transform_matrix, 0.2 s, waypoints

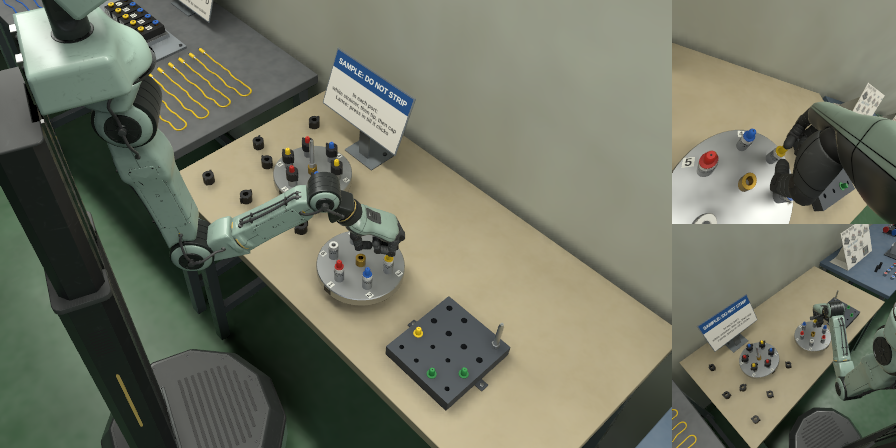R 548 -147 1007, 1 0 -100, 94 -34 1, 10, tips 22 36 129, 24 77 130, 8 53 89, -13 49 79. Base. Camera 41 -1093 2328, 25 60 -75, 92 -39 0
matrix: 0.344 0.939 0.014 0.548 0.939 -0.344 0.001 -0.147 0.006 0.013 -1.000 1.007; gripper: 0.010; thumb: 0.022 0.036 0.129; index: 0.024 0.077 0.130; middle: 0.008 0.053 0.089; ring: -0.013 0.049 0.079
base: 0.000 0.000 0.000

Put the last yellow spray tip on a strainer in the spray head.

matrix: 0.344 0.939 0.015 0.554 0.939 -0.344 -0.007 -0.200 -0.001 0.016 -1.000 1.004; gripper: 0.009; thumb: 0.022 0.036 0.128; index: 0.023 0.077 0.131; ring: -0.013 0.049 0.080
